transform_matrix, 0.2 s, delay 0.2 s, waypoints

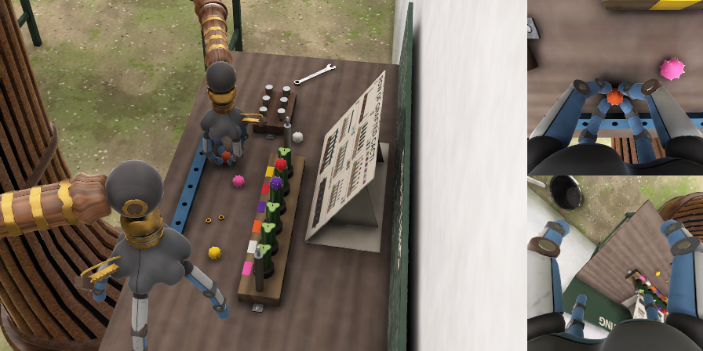R 558 -594 380, 0 0 -100, 0 100 0, 195, tips 0 -110 179, 109 0 179, 0 109 179, -109 0 179. L 494 155 20, 0 0 -100, 71 -71 0, 27, tips 0 23 180, 23 0 180, 0 -24 180, -25 0 179. Base. Camera 858 -1196 1328, -13 69 -71, 99 17 -2
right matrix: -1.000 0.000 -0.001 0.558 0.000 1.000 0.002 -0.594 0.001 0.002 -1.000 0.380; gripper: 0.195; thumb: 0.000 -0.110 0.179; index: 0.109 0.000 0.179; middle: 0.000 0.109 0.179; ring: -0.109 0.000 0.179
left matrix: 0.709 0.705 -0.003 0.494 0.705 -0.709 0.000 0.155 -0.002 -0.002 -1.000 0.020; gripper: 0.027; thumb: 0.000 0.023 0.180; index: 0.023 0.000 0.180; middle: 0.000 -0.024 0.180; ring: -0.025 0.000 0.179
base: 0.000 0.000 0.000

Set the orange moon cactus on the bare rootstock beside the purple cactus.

right matrix: -1.000 0.000 0.000 0.558 0.000 1.000 0.001 -0.594 0.000 0.001 -1.000 0.380
left matrix: 0.707 0.707 -0.005 0.494 0.707 -0.707 -0.003 0.155 -0.005 -0.001 -1.000 0.020; gripper: 0.010; thumb: 0.000 0.015 0.176; index: 0.012 0.000 0.175; middle: 0.000 -0.014 0.175; ring: -0.016 0.000 0.175
